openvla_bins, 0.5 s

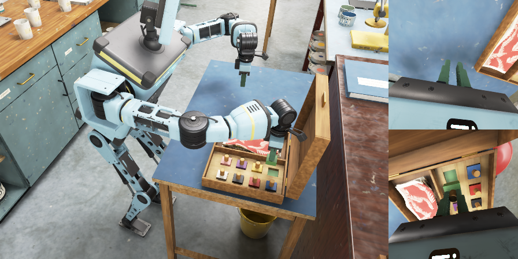R 298 97 1191, 0 74 67, -29 64 -71, 16. L 227 -218 1454, 1 74 67, -16 67 -73, 16. Base. Camera 996, 0 -74 -67

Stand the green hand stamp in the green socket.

141 150 144 128 125 126 24 128 128 128 128 128 128 38 128 128 128
